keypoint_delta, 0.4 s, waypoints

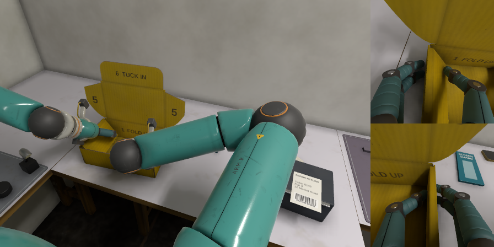R -49 507 525, 27 60 75, 96 -17 -21, 3, tips 0 -15 143, 12 7 147, -12 4 143. L -248 502 576, 23 71 67, 97 -10 -23, 36, tips 0 31 146, 12 -23 146, -12 -22 147. Base. Camera 537, 1 62 78, 100 -2 0

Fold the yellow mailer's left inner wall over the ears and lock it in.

R500513500508491505499492506t500520490i500479489m500488494 L498503502487501505500496502t500499500i500506501m500509500 B500500500
